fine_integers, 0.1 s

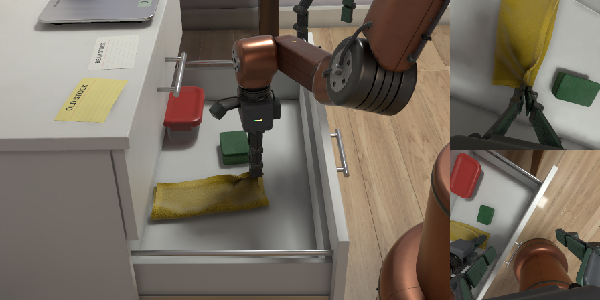R 510 14 273, 0 0 -100, 0 -100 0, 138. L 487 256 44, 0 0 -100, 81 -59 0, 4. Camera -300 1033 869, 62 -54 -57, -68 -73 -4
51040,1376,27259,31408,0,-8,13800,48712,25603,4394,27990,14236,-21,400

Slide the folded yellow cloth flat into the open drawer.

51034,1392,27263,31409,1,-6,13800,48653,25540,4100,27983,14236,-20,402
